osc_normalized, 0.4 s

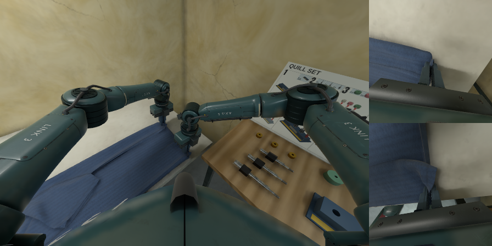R 415 -5 818, -9 10 -99, 64 -76 -13, 7. L 589 123 816, -8 9 -99, 64 -76 -12, 7. Base. Head 0 46. Camera 110 0 1307, 70 0 -72, 0 -100 0

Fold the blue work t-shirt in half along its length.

[-0.008, 0.015, 0.165, -0.013, -0.015, 0.000, 0.86, -0.016, 0.021, 0.167, 0.001, -0.014, 0.012, 0.96, 0.000, 0.000, 0.000, 0.000, 0.000]
